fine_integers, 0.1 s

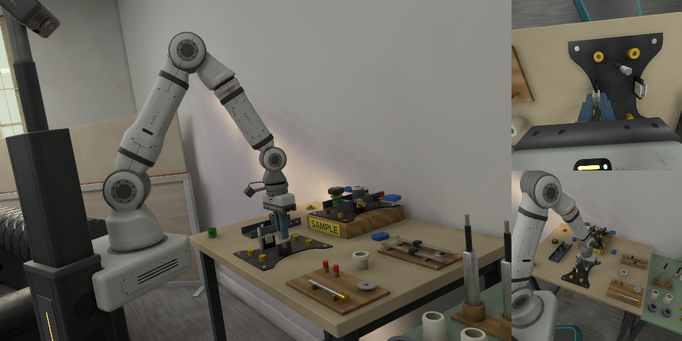R 358 -283 68, 0 0 -100, 39 92 0, 12. Base. Camera -552 -961 417, 77 63 -13, 61 -78 -14
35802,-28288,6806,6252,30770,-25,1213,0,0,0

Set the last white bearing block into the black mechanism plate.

35949,-28279,6488,6241,30774,-19,13,3,0,0
